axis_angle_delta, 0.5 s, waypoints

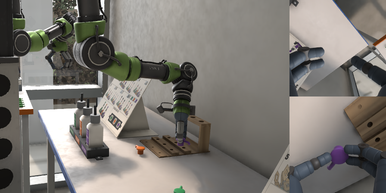R 404 -359 79, 7 1 -100, 80 60 6, 21, tips 0 -19 128, 12 19 130, -12 20 130. L 367 385 242, 0 0 -100, -34 94 0, 45, tips 0 32 130, 12 -31 131, -12 -31 131. Base. Camera -479 -1051 464, 69 69 -20, 71 -70 5

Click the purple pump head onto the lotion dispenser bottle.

right position: -9.3 10.5 4.0; rotation: 0.08 -0.31 -0.95 40.1; gripper: 0.7; thumb: 0.0 1.5 -0.8; index: 0.0 -1.2 -0.6; middle: 0.0 -1.4 -0.6
left position: 0.0 0.0 0.0; gripper: 4.5; thumb: 0.0 0.0 0.0; index: 0.0 0.0 -0.1; middle: 0.0 0.0 -0.1
base: 0.0 0.0 0.0
